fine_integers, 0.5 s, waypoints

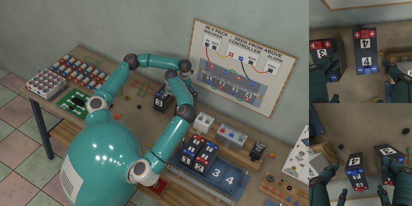R 503 134 175, 17 4 -98, -25 97 0, 102, tips 0 -61 146, 12 59 147, -12 59 147. L 613 163 175, 17 5 -98, 26 -96 -1, 102, tips 0 61 145, 12 -59 147, -12 -59 147. Base. Camera -406 -887 1603, 41 54 -73, 83 -56 5
50276,13379,17467,-3724,29381,305,10246,0,-6056,14570,1151,5915,14698,-1152,5885,14696,61252,16275,17486,-30703,-4116,-2695,10242,0,6060,14546,1151,-5863,14697,-1152,-5921,14680,0,0,0

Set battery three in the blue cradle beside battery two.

50240,13398,17488,-3723,29382,282,10246,0,-6078,14565,1152,5952,14692,-1152,5873,14690,61216,16280,17510,-30740,-4140,-2659,10280,0,6065,14547,1152,-5851,14691,-1151,-5958,14674,3074,4326,1511
